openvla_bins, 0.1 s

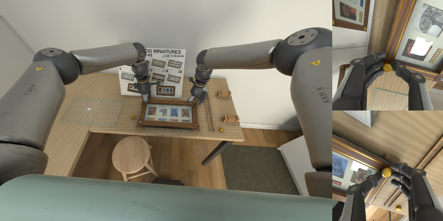R 181 -53 775, 2 57 82, 87 -41 27, 22, tips 0 -22 144, 23 14 145, 0 17 146, -23 14 145. L -125 -77 789, 0 55 83, 13 83 -55, 16, tips 0 17 144, 23 -14 146, 0 -17 147, -23 -15 146. Base. Head 4 54. Camera 656, 0 -58 -82

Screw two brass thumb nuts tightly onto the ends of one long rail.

127 128 128 128 152 163 3 128 129 128 128 127 128 128 127 128 128 127 128 127 129 128 128 152 163 0 128 126 127 128 129 127 128 128 128 128 129 128 128 128 128 128 128
